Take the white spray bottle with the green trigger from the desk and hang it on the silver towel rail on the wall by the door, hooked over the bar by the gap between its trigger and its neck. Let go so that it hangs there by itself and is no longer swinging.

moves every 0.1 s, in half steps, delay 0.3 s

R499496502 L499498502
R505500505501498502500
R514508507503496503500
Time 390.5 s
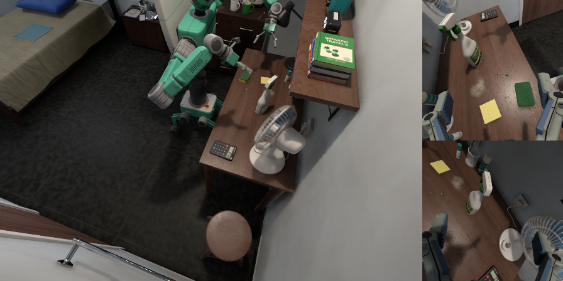C557 R548661463575566507537466414116e445670425 L593686556474564428408507539116e564609656

R532518510507492504500
R551528511510488508500
R566538514512482513500
R575544517514480515500
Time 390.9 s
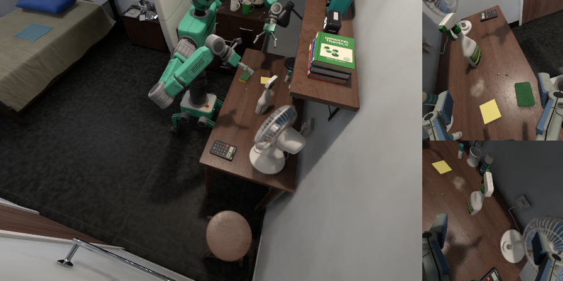C557 R550662463574567510540469414116e446669424 L593686556474564428408507539116e564609655

R577546519514480515500
R577548517515480517500
R573546516515480517500
R568542513512482513500
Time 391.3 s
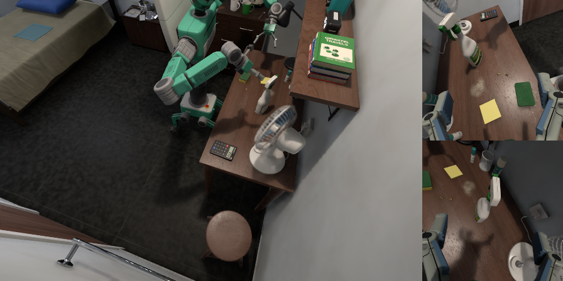C557 R567673466563573528555484418116e458659424 L593686556474564428408507539116e564609655

R553532511509486510500
R534520510506490507500
R516508506503494503500
hold
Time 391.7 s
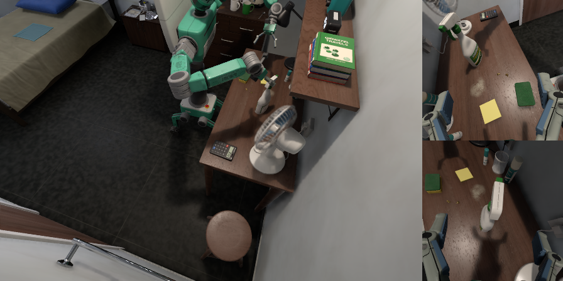C557 R581682469551576541566497425116e470654426 L593686556474564428408507539116e564609655

hold
hold
hold
hold
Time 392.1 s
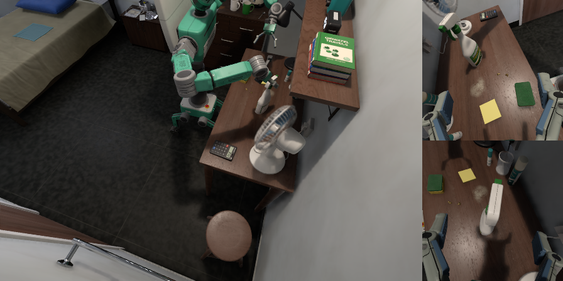C557 R584684469547576545569500427116e476652427 L593686556474564428408507539116e564609655

R497494505
R497492505
R497494505
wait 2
R503508505498500501493
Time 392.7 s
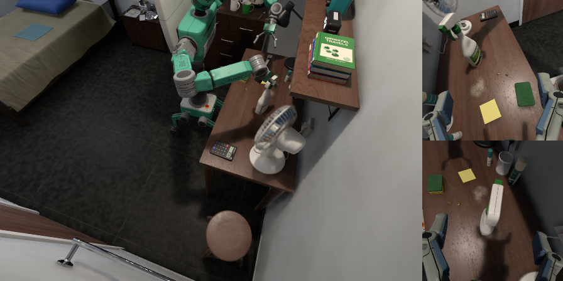C557 R584684469547576545569500427116e476652427 L593686556474564428408507539116e564609655

R509526510498500501484
R517548516501498502500
R522562519500498500468
R525562522
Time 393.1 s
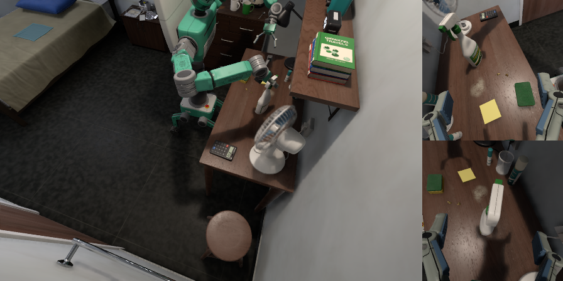C557 R585686470547577544569500427116e477652427 L593686556474564428408507539116e564609655

R523556525500498500488
R521544523
R518534522
R513522517
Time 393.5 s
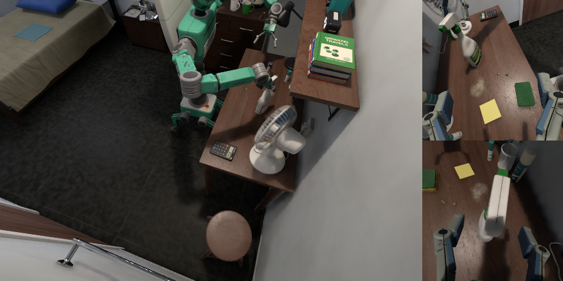C557 R590699474546577545570500428080e482654427 L593686556474564428408507539116e564609655

R507512513
R504504507
hold
hold
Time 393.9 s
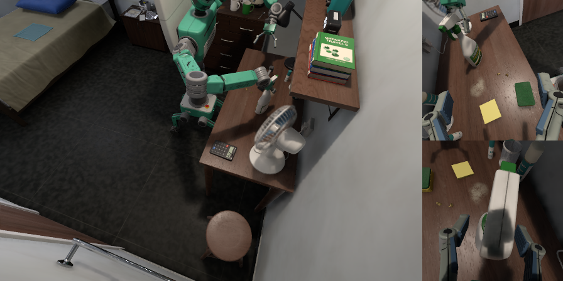C557 R594706478545577545570501429072e488655428 L593686556474564428408507539116e564609655

R497496503500500500460
R497496503500500500460
R499496502500500500460
R499496502499500498460
R499496502498500499460
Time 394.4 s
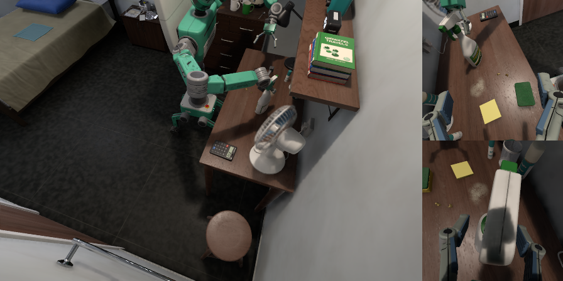C557 R594707478545577545570501429072e489655429 L593686556474564428408507539116e564609655

R499496502498500501469
R499496502
hold
hold
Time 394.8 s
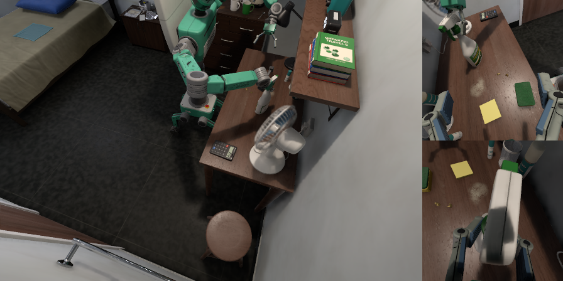C557 R594707478546577545570500429030e488655429 L593686556474564428408507539116e564609655

R499486502
R499474502
R499446504
R497424505
R497422503
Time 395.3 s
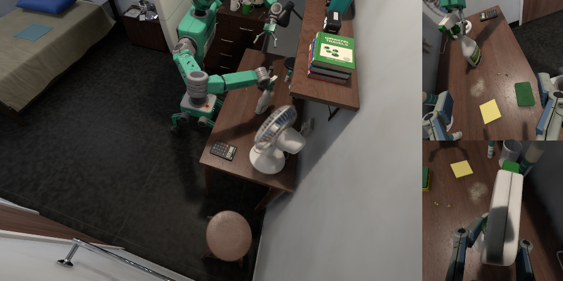C557 R594707478545577545570500429030e488655429 L593686556474564428408507539116e564609655

R497442503 L497496505
R499466502
hold
hold
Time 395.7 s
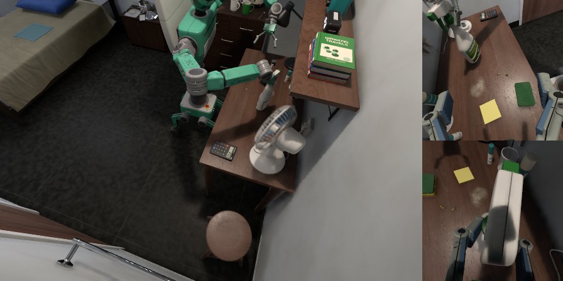C557 R594695478545577545570501429030e488651430 L593686556474564428408507539116e564609656

hold
hold
B499495496
B498485490
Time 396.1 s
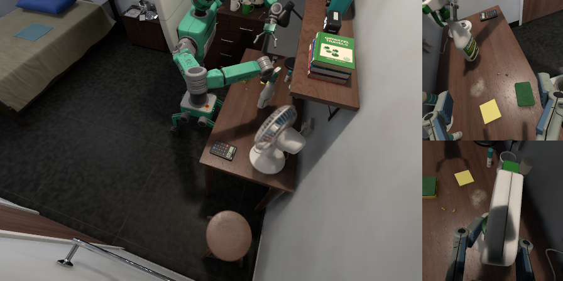C557 R594692478545577545570500429030e488650430 L593686556474564428408507539116e564609656

B497474483
B495464476
B494455470
B493447465
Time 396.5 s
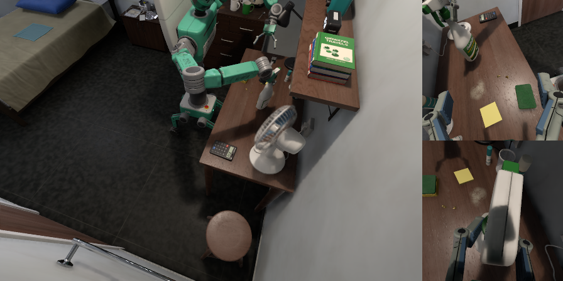C557 R591691474546577543569500427030e484650427 L592686552472563428409507541116e563609652

B491442460
B490438456
B489435454
B489434454
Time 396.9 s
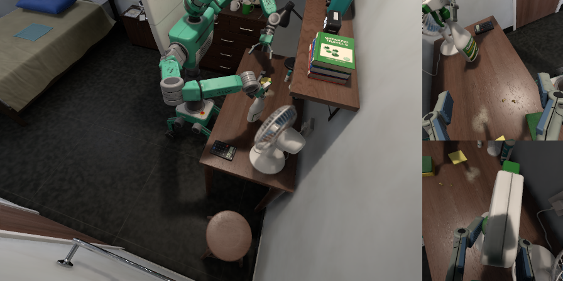C557 R571692443550577539561500421030e462651410 L579686521466564431413507549116e561609626

B489435454
R497490503501500498500 B490437455
B491439457
B492445462
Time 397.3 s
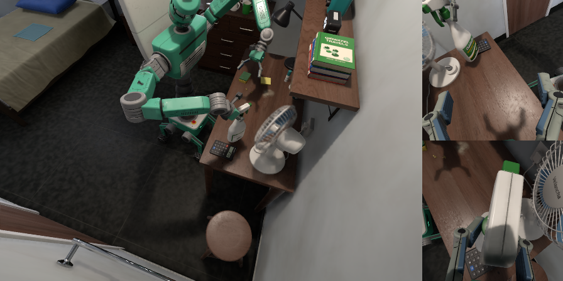C557 R533692402556577531549500413030e418650384 L553686477456564437422507562116e551609581

R500492508 B493452467
B494460472
B495470478
B497480485
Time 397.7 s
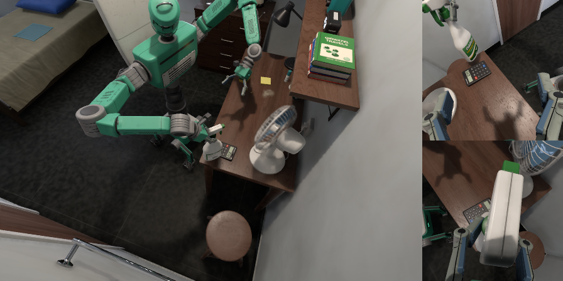C557 R504692376559576526539501408030e391650373 L532686449450564443429507570116e543609557

B499490493
hold
hold
hold
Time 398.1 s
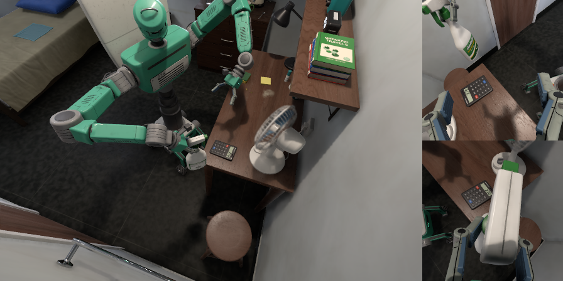C557 R487692364561576522534500406030e372650366 L519686435446564445433507574116e535609541

hold
hold
hold
hold
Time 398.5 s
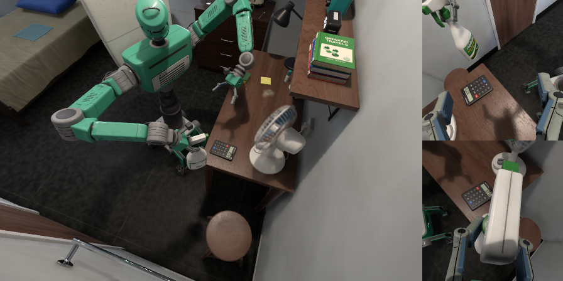C557 R488691366560577522534500406030e371650366 L521686437446564445433507574116e535609540

hold
hold
R498490499500504500500
R497488488500510500500
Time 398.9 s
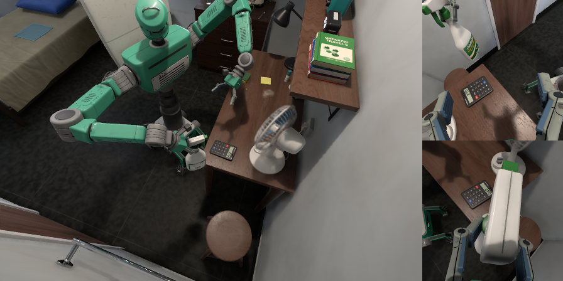C557 R487692364561576522534500406030e370650366 L519686435446564445433507574116e534609539

R493484475500518500500
R492482463499524498500
R490480453499530498500
R488478445500534500500
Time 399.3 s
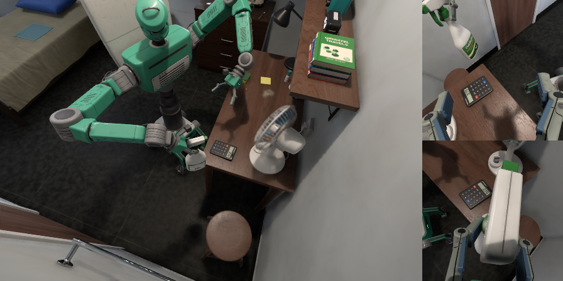C557 R487691363562576519529501404030e370650366 L520686436446564445433507574116e535609539

R485476442500536500500
R483476443498538501500
R481478445498538501500
R479476445499538498500
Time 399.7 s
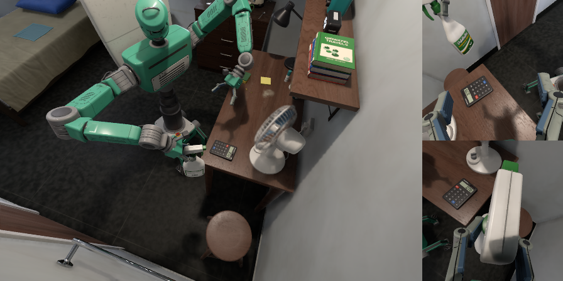C557 R485689351564576505506501400030e367648367 L520686436446564445433507574116e535609539

R477476444499538498500
R475476445500538500500
R474478447500536500500
R472478448500536500500
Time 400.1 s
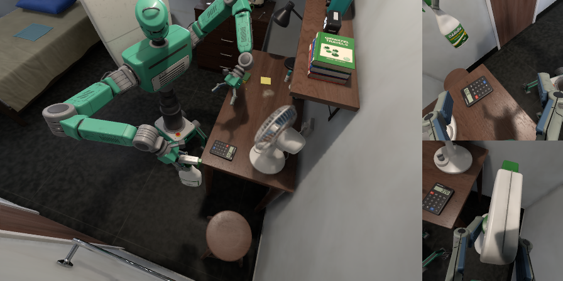C557 R481685336563576483474500403030e365645369 L520686436446564445433507574116e535609539

R468478449500538500500
R466476449498538499500
R464476452498538499500
R465478453500538500500
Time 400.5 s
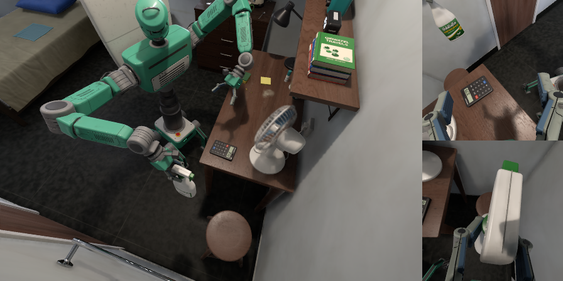C557 R476683325556577469452501412030e364643370 L520686436446564445433507574116e535609539

R463478456500536500500
R461476454498536501500
R458476457500538500500
R456478460500538500500
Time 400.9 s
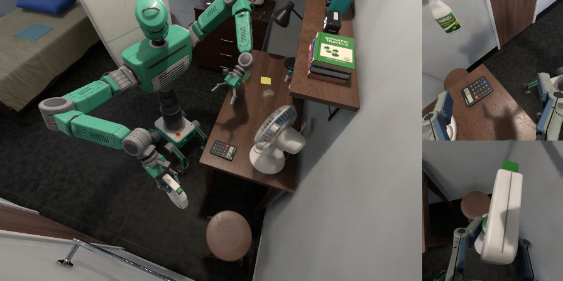C557 R468680313545577455429501430030e365640371 L520686436446564445433507574116e535609539

R457478462498538501500
R455478464498538501500
R453478465499538498500
R454478467499536498500
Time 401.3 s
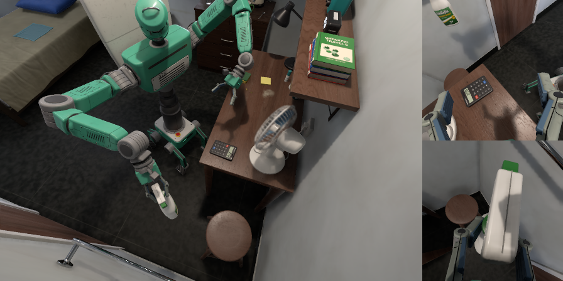C557 R459677303531577444412500452030e366637372 L520686436446564445433507574116e535609539

R453478469498536501500
R451478472498538501500
R452478474500538500500
R452478475500536500500
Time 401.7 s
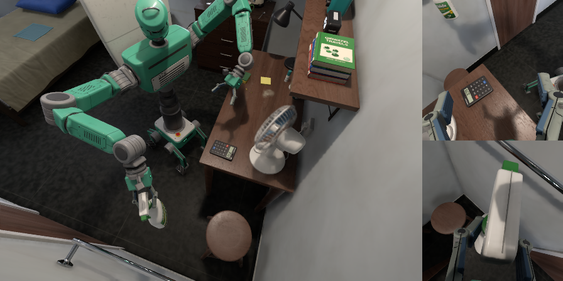C557 R449674294514577437402501478030e368635372 L520686436446564445433507574116e535609539

R451480478498536501500
R452480482498536501500
R457480485498534501500
R466480488498528501500
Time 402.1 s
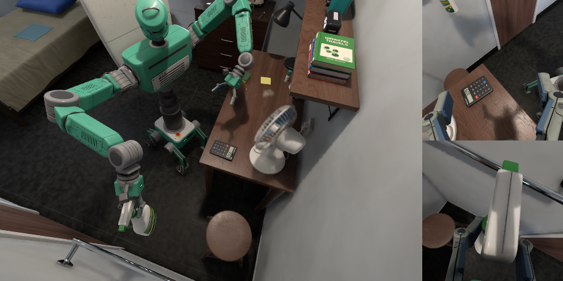C557 R439672287496577436400500506030e372633373 L520686436446564445433507574116e535609539

R476484494498520501500
R484488500500512500500
R493488504
hold
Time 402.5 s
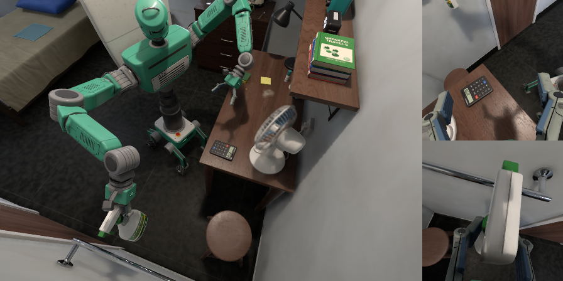C557 R430669282481576438404500529030e376631373 L520686436446564445433507574116e535609539

hold
hold
hold
hold
hold
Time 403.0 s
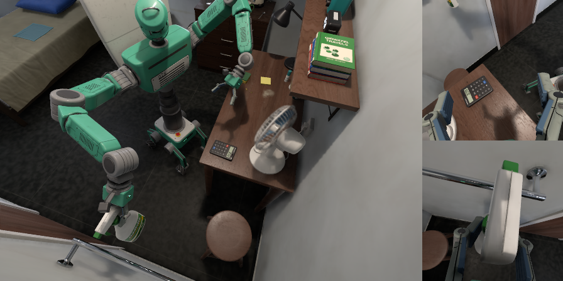C557 R429669282479577439405500532030e377631373 L520686436446564445433507574116e535609539

R498488507
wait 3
R498492499
R493494487498502501500
R488496472
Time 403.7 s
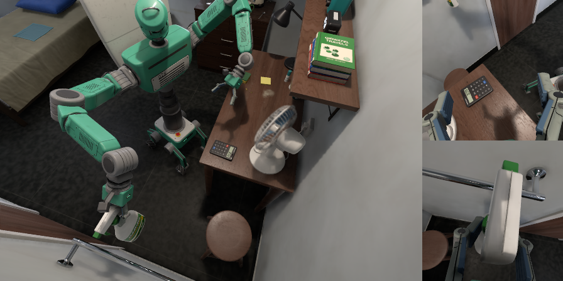C557 R429669282479577439405500532030e377631373 L520686436446564445433507574116e535609539

R486498462
R486496462
R485494469
R490492480
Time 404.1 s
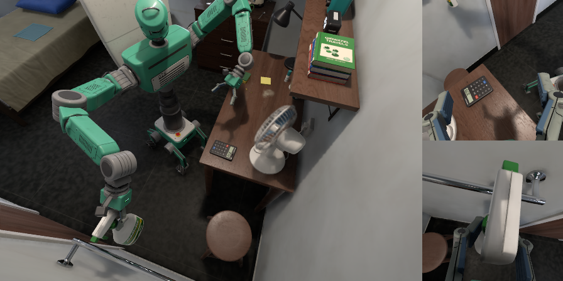C557 R427670277479577439406500533030e380633372 L520686436446564445433507574116e535609539

R493492489
hold
hold
hold
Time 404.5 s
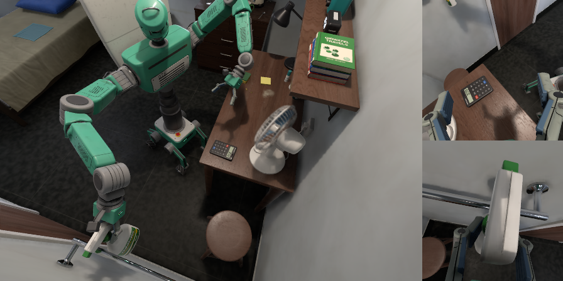C557 R424671270479577439406500533030e384636370 L520686436446564445433507574116e535609539

hold
R499496502
R498502499
R497510495498498501500
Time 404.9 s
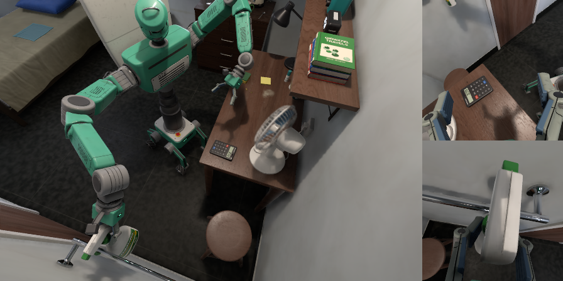C557 R424671269479576439406500533030e384636370 L520686436446564445433507574116e535609539

R495516495496498501500
R495518497494500502500
R497514503494500502500
R499512504492500502500
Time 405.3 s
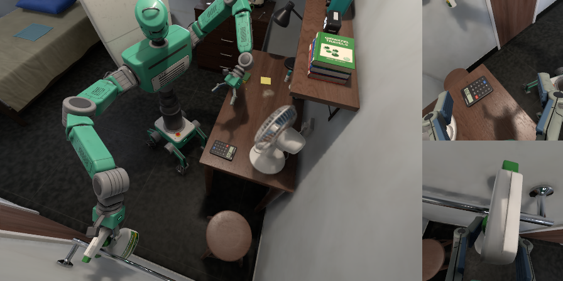C557 R424675266479576438405500532030e384638369 L520686436446564445433507574116e535609539

R498510507490500503500
R497510505490500503500
R499508504491500504500
R499508504491500504500
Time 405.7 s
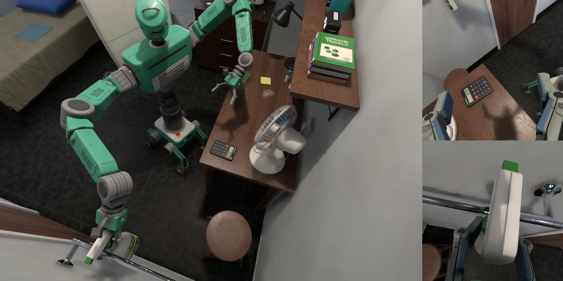C557 R423679265478572435405500532030e382639369 L520686436446564445433507574116e535609539

R501506504490500503500
R497502503490500503500
R497500503
R499496504496500501500
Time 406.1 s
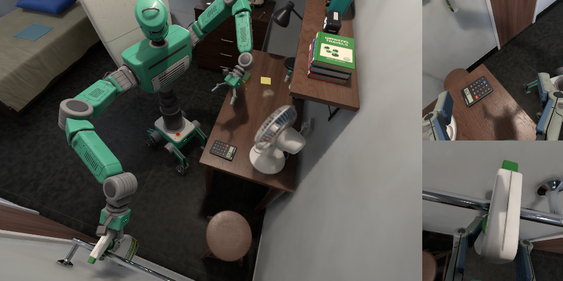C557 R423683265476567430405500532030e381640369 L520686436446564445433507574116e535609539

R499494504
hold
hold
R499496504500500500534
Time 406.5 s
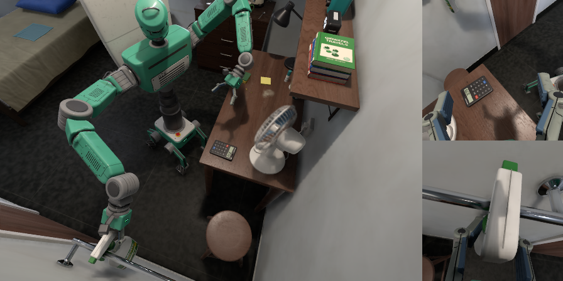C557 R423684265476564427405500532030e380640368 L520686436446564445433507574116e535609539

hold
hold
hold
hold
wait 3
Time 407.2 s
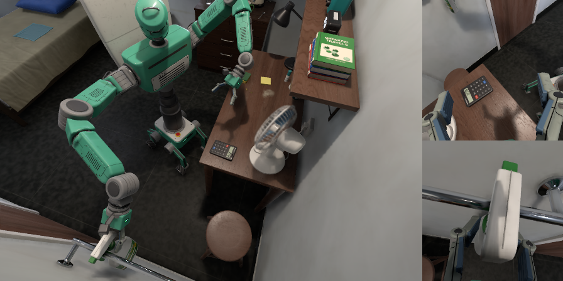C557 R423684265476564427405500532053e380640368 L520686436446564445433507574116e535609539

R500494506500500500517
R502488514
R505476526500500500532
R510464539
R516452554500500500540
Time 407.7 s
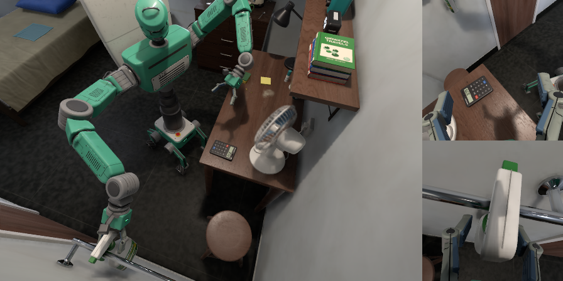C557 R423684265476565428405500532064e380640368 L520686436446564445433507574116e535609539

R522440567500500500540
R524432574500500500540
R524430576500500500540
R520440567500502500537
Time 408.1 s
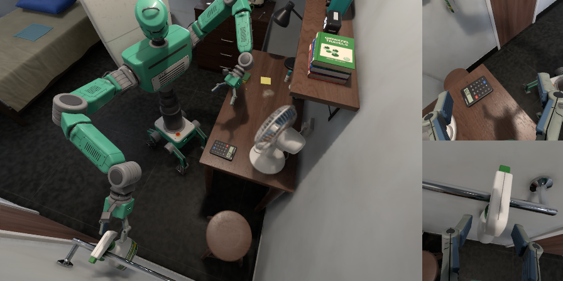C557 R427675276476564427405501532064e376634372 L520686436446564445433507574116e535609539

R515456550
R508474529
hold
hold
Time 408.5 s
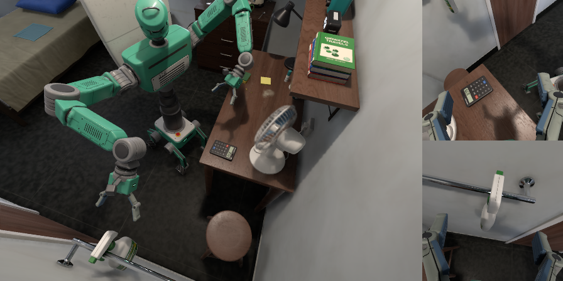C557 R431664288476564427405501532116e373628375 L520686436446564445433507574116e535609539

hold
R501496504
hold
hold
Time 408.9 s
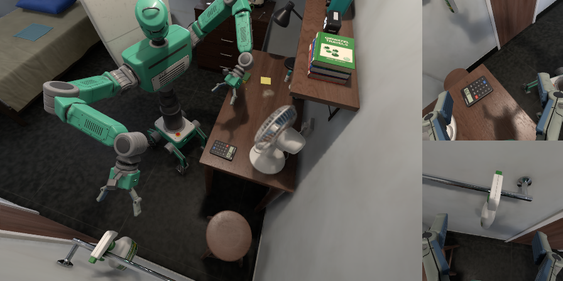C557 R431662290475564427405501533116e373626377 L520686436446564445433507574116e535609539

R501496502
hold
hold
hold
hold
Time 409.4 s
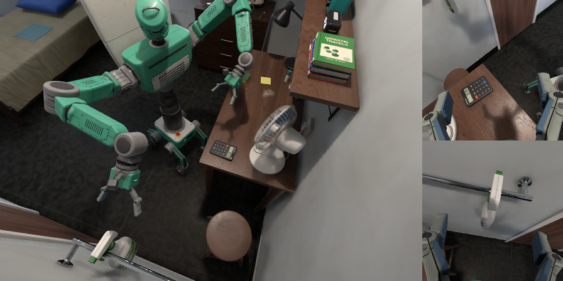C557 R431662290475564427405501533116e373626376 L520686436446564445433507574116e535609539

hold
hold
hold
hold
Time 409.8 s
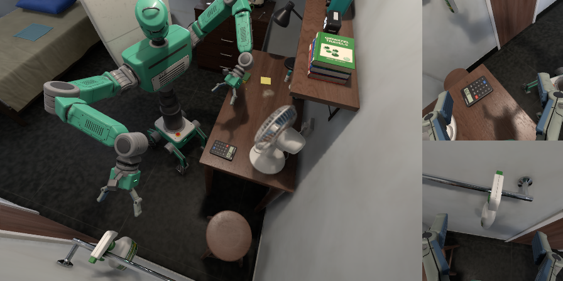C557 R432662290475564427405501533116e373626376 L520686436446564445433507574116e535609539

hold
hold
hold
hold
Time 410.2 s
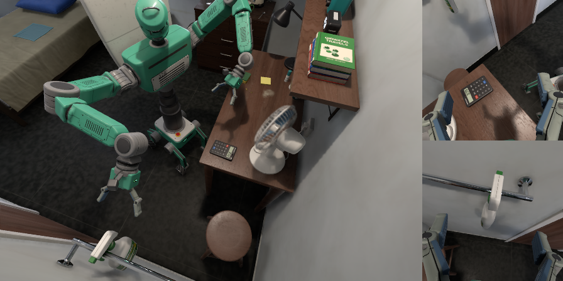C557 R432662290475564427405501533116e373626376 L520686436446564445433507574116e535609539

done
